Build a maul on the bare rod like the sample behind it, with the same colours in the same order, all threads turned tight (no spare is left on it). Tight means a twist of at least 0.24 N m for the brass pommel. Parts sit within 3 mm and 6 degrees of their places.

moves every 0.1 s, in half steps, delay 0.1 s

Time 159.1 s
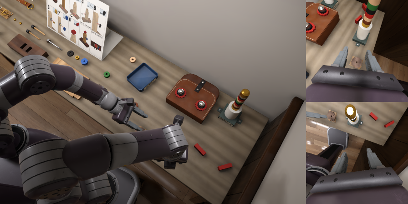C566 R505701287500600501599501490059e450608266 L480744332567569474464500407053e414642334

hold
hold
hold
R497498499
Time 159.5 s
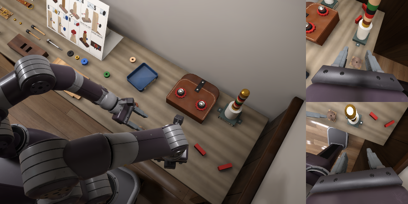C566 R505701287499600500599501490059e450608266 L480744332567569474464500407053e414642334

hold
hold
hold
hold
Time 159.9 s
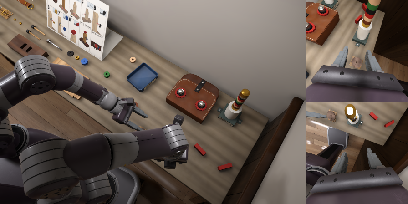C566 R505701287499600500599501490059e450608266 L480744332567569474464500407053e414642334

done
